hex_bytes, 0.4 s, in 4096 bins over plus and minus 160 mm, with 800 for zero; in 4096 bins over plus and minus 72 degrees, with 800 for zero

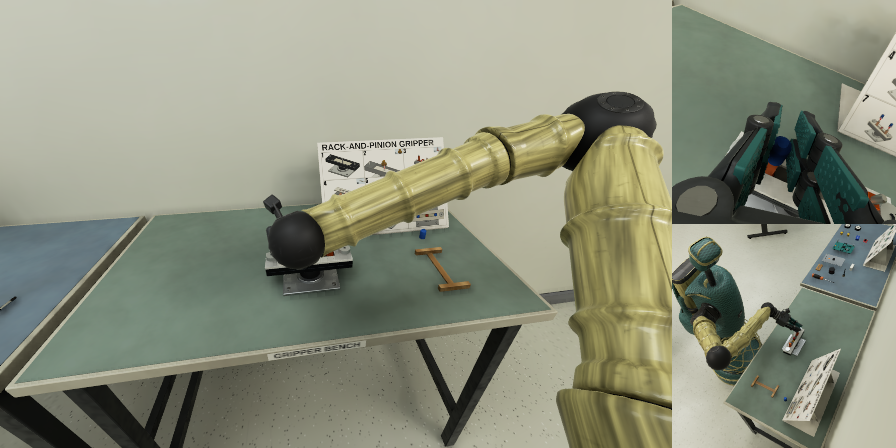R -121 352 515, -27 52 81, 95 -1 32, 17. Head -14 32. Camera 488, 0 53 85, 100 0 0

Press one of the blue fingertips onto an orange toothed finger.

8137F07FA800800800B1E800800
